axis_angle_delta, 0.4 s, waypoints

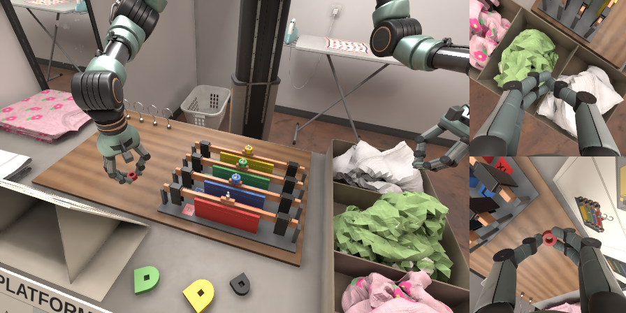R 403 -485 940, -5 6 -100, 41 -91 -8, 12, tips 0 -15 145, 12 14 147, -12 15 146. L 587 180 1047, 1 -42 -91, -100 0 -1, 0, tips 0 6 144, 12 -3 146, -12 -3 146. Base. Camera 898 -358 1397, -74 21 -64, 22 97 6

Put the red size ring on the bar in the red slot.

right position: 7.1 14.1 4.6; rotation: -0.71 -0.36 -0.61 2.6; gripper: 0.0; thumb: 0.0 1.0 -0.4; index: 0.0 -0.7 -0.2; middle: 0.0 -0.6 -0.2
left position: 0.0 0.0 0.0; rotation: -0.98 -0.21 -0.02 0.1; thumb: 0.0 0.0 0.0; index: 0.0 0.1 0.0; middle: 0.0 0.1 0.0
base: 0.0 0.0 0.0
